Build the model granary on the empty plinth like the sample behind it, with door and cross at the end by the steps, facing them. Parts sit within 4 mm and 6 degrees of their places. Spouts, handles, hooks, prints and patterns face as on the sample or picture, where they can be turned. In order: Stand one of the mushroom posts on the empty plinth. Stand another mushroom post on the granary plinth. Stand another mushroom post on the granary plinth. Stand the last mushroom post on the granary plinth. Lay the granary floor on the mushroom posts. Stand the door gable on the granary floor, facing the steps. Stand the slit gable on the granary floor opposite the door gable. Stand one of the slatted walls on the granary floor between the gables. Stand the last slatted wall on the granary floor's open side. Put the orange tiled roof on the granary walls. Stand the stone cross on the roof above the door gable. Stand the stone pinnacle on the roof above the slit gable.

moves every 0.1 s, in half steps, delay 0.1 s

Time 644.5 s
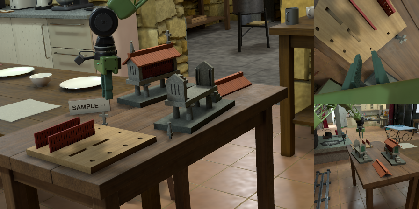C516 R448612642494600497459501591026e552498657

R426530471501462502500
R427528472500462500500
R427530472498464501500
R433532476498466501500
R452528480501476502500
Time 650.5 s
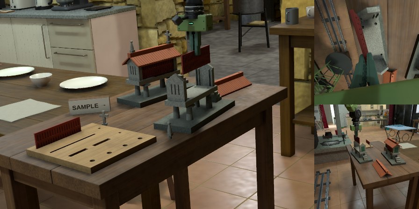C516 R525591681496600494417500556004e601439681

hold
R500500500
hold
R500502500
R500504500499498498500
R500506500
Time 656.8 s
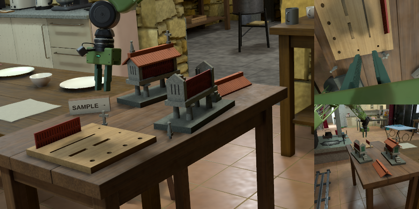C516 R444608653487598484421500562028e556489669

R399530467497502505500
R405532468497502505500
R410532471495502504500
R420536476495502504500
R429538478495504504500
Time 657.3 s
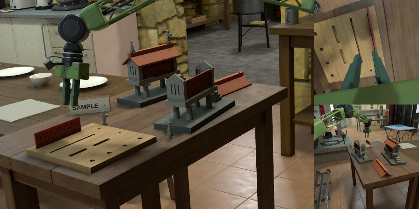C516 R419616645485597480422500563028e541521665

R446532483
R468532490
R486522496500500503500
hold
R497502500
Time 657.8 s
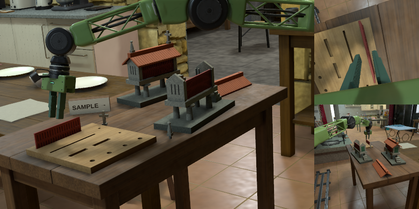C516 R409623642483596479423500564028e534547664

R498500501498500501500
hold
R500498500
hold
hold
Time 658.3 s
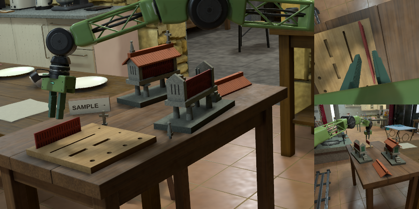C516 R409623642482596479423500564028e534546664

R499500498
hold
hold
hold
R500510500
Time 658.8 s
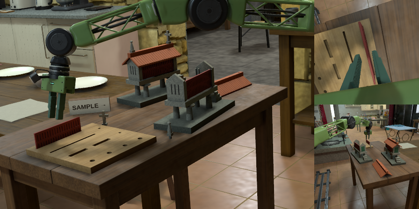C516 R409623641482596479423500564028e534547664

R500524500
R500538500
R500542500
R500538500
R500526500
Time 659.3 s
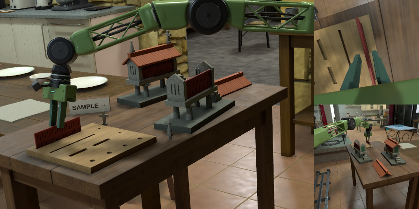C516 R409632641482596479423500564028e533550664

R500512500
hold
hold
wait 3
R501498502
hold
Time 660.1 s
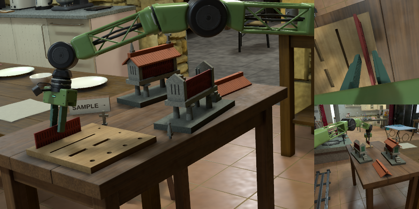C516 R409634641482596479423500564028e533552664

hold
hold
R500500500500500500472
R500500500
hold
hold
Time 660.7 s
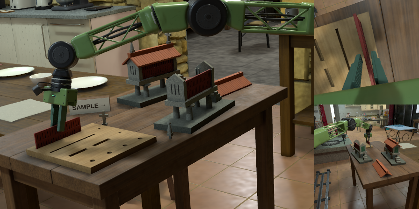C516 R409634642482596479423500564017e533551664

hold
hold
hold
hold
hold
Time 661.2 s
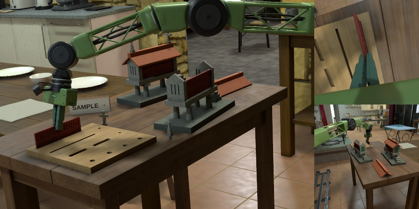C516 R409634642482596479423500564004e533551664

hold
R500488500
R501476502
R504462502
R508458504
R525456511
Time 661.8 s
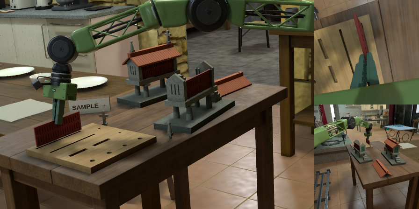C516 R409628642482596479423500564004e534548664

R544456518500498500500
R557454525
R570458530502498499500
R581458534
R588456536500496497500
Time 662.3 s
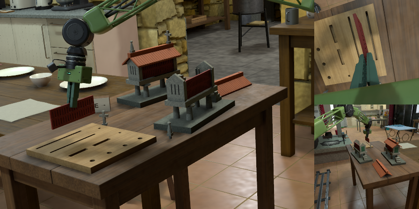C516 R424617648482596479423499563004e542518667

R593458539
R594462541500496500500
R596460542500496500500
R596462542
R596462539500498497500
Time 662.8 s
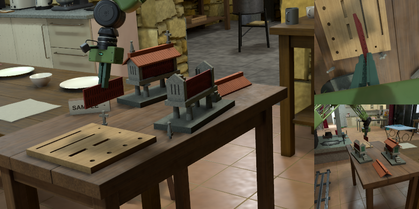C516 R449606659482596478421499561004e557487674

R596460539500496497500
R594462541
R593462539500496500500
R593462539
R593462542500496497500
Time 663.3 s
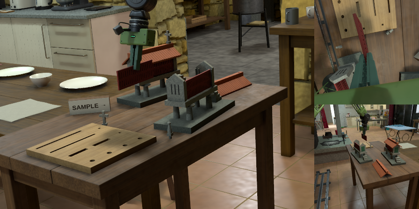C516 R475595670483596477419499559004e574464681

R594464541500496497500
R594464541
R596466542500496500500
R592476541
R583486537500498497500
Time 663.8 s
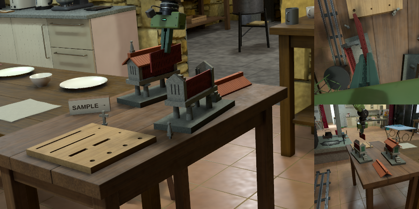C516 R501586681483596477417499556004e593446687

R560506525500498497500
R534526516
R514536507
R504530502
R499516498
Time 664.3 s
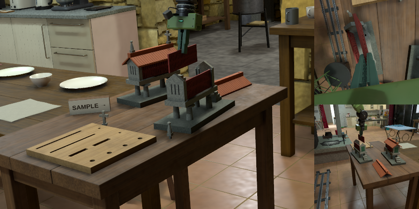C516 R513591687485596477417500555004e598443691

hold
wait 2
R500500500
R500502500
R500506500498498501500
R500508500
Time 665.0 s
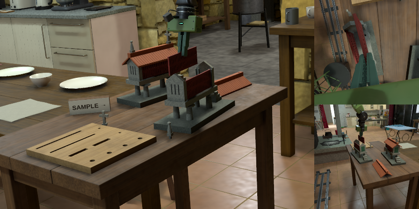C516 R513592686484596477417500555004e597443691

R501508502
R500508500
R500510500
R500510500
R500510500
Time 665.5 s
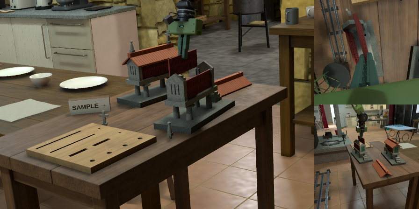C516 R513594686484596476416500555004e596444692

R500508500
R500508500
R500508500
R500508500
R500506500
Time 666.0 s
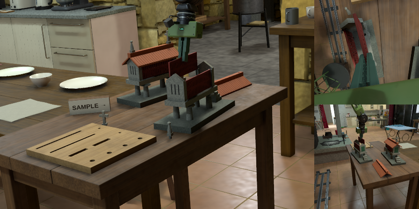C516 R513597686484596476416500555004e594446692

hold
hold
hold
R500508500
R500518500
R500530500
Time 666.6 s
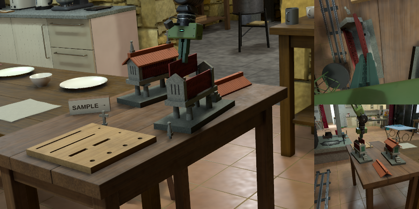C516 R513598686484596476416500555004e593446692

R500536500
R500540500
R500538500
R501532502
R498528501
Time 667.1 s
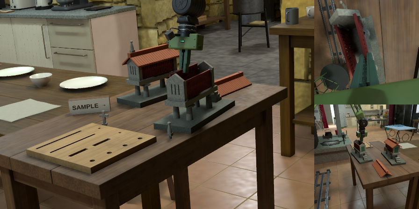C516 R513607686484596476416500555004e588451693

R500518500
R500510500
hold
hold
hold
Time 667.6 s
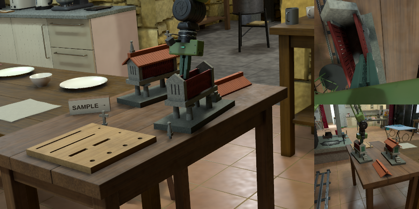C516 R513612687485596476416500555004e585454693

R500500500500500500500
hold
hold
hold
R500500500500500500514
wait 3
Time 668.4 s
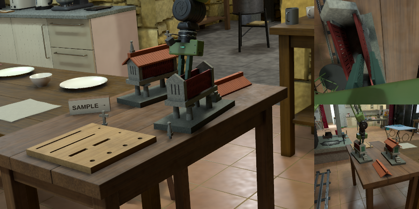C516 R513612687485596477416500555020e585454693

hold
hold
hold
hold
hold
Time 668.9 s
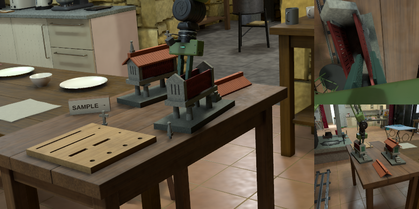C516 R513612687485596477416500555020e585454693

hold
R499490498498500501519
R499474498
R501450502500502497500
R505430509503502495500
R516422528508502494500
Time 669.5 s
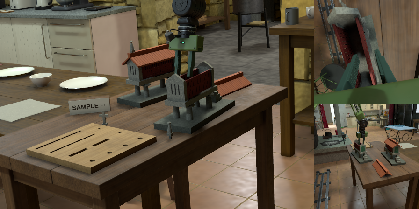C516 R513606687485596476417501555039e589451693

R530426551511504491500
R541452573512506490500
R548484591514504488500
R551510595512504487500
R553524597512504490500
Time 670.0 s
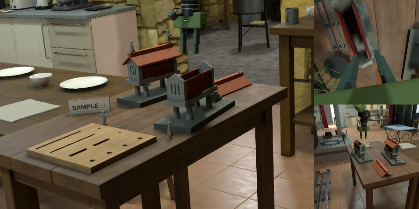C516 R522591702492599486419502558039e601441697

R551534595512506490500
R552538592514506488500
R550540591514504488500
R552540592514504488500
R550540594514504488500
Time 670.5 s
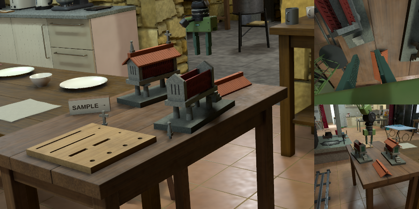C516 R535599728502600497422503562039e601443709

R549540592514504491500
R550542591514506491500
R549544589515506490500
R547550586515504490500
R547552584515504490500
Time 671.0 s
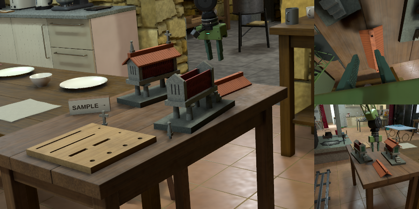C516 R550612755512599511425502566039e597451726

R541558573514504491500
R530560558512504493500
R518548534508502494500
R507532515
R503516503
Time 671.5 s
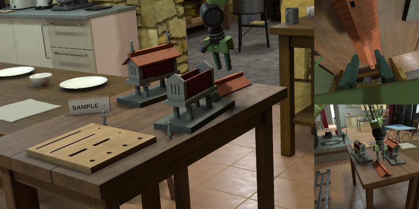C516 R559625770519596519427501569039e592460735

hold
R500500500
hold
hold
hold
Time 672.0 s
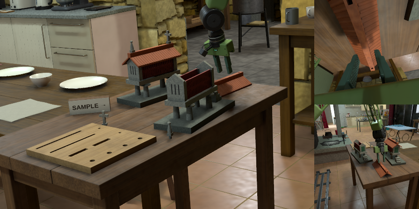C516 R559627771519596519427500569039e591461736

R500510500
R500520500
R500534500
R502540499
R500534500
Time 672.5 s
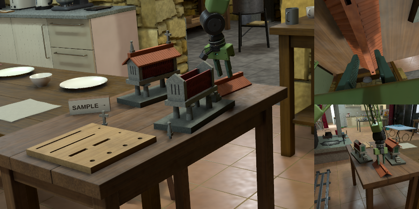C516 R559632771519596519427501569039e589464737

R500522500
R500512500501502502500
hold
hold
R500498500500500500461
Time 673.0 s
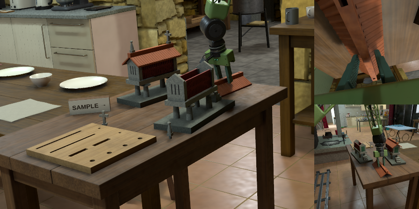C516 R559637771519596520428500569039e585468738

hold
hold
hold
hold
hold
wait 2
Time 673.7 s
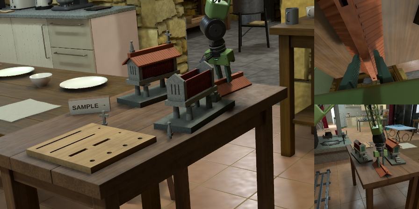C516 R559636771519596520428500569022e586468738

hold
hold
hold
hold
R500488500
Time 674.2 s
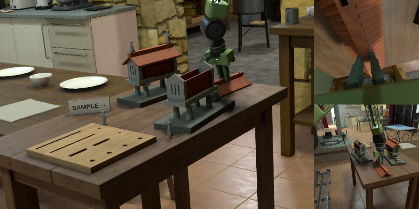C516 R559636771519596520428500569017e586468738

R499470498
R497440497500498500500
R498414494502496499500
R497396490502496499500
R491390484500496500500
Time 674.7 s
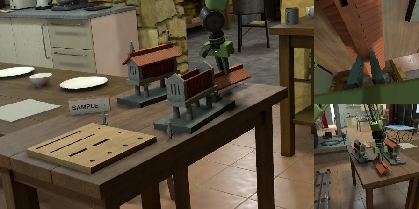C516 R559625770519596520427500568017e592460734

R485392473500496500500
R482396463500496500500
R477402448500496500500
R471412438500496500500
R465430425500496500500
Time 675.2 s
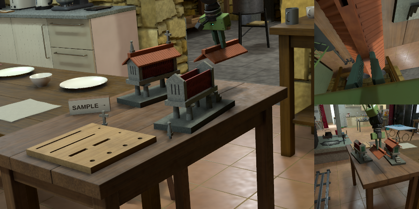C516 R555597762518596521424500565017e605443720

R460444416500496500500
R456460407500496500500
R454472402500496500500
R453484401500494500500
R455486400
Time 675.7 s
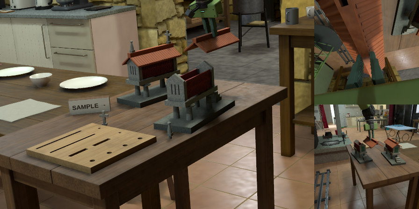C516 R544584738517596522422500562017e608437704

R455486400500496500500
R453486401500496500500
R453490401498496501500
R455494400498496501500
R453502401500494500500
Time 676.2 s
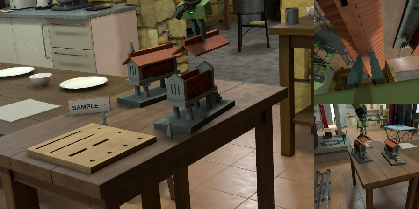C516 R530581708516596522419500559017e601439685

R456514404
R464534420500496500500
R471550441
R483546467500498500500
R494534490500498500500
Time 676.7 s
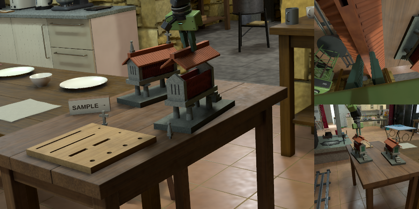C516 R521588688515596523417500556017e593446675

R503514500
hold
hold
hold
hold
R499500498
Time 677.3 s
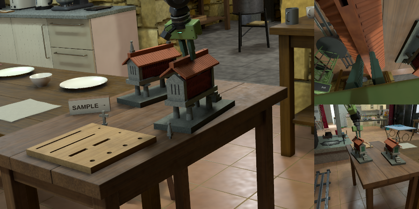C516 R521594686515596523417500555017e590448674

R499504498
R499506498
R500504500
R500504500
R500506500
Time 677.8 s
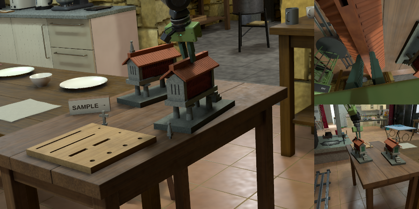C516 R520596686515596523417500555017e589449674

R500506500
R500506500
R500506500
hold
R502498499
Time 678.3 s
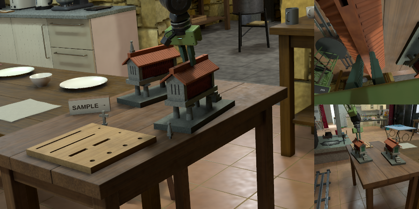C516 R520599686515596523417500555017e587451674

R502496499
hold
hold
R500500500500500500514
hold
hold
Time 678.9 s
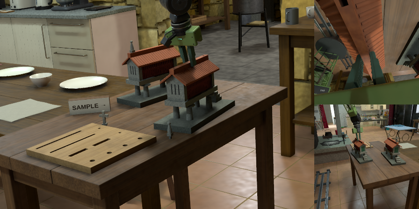C516 R520599686515596523417500555022e587451674

hold
hold
hold
R500486500
R498472501501502502500
R489458499500506503500
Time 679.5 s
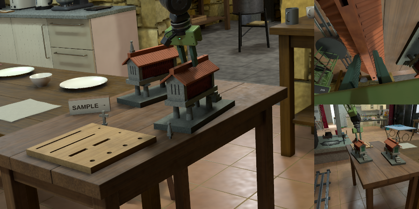C516 R520598686515596523417500555031e588450674

R473458496498512504500
R448476494499524508500
R424502491499532511500
R412522488498534510500
R413530487496536511500
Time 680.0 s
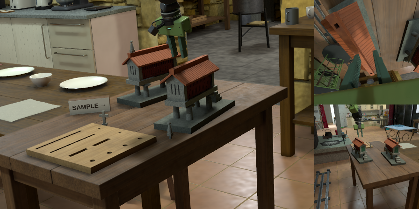C516 R509591685513597520427496568031e587451674

R414536488497536513500
R416538490497536513500
R417540489496536511500
R419540490496538511500
R419542490496538511500
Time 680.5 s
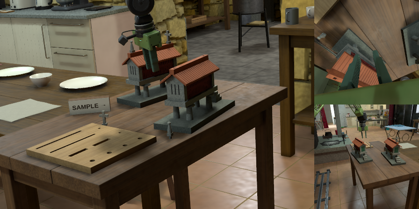C516 R486600681509599513455492589031e572467674

R417542489495536509500
R416542490495536509500
R417544491495536509500
R419542490494536508500
R420544489494538508500
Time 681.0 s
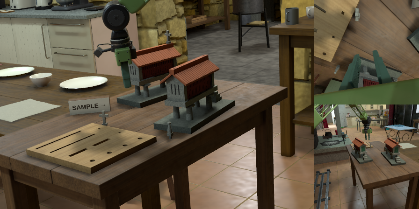C516 R464611678505600507489494599031e558486675

R423546489494536508500
R430544491495532507500
R449536496495524504500
R469526497497514503500
R487512500
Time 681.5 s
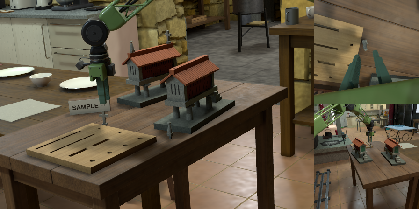C516 R445623676501600501520499598031e547506676

R497504500
hold
hold
R500514500
R500530500
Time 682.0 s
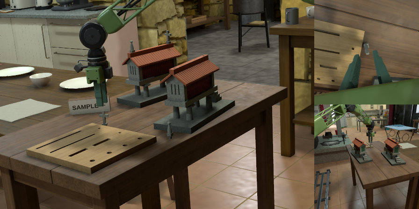C516 R443625676500600500522500597031e545509676

R500550500
R500560500
R500552500
R500534500
R500512500
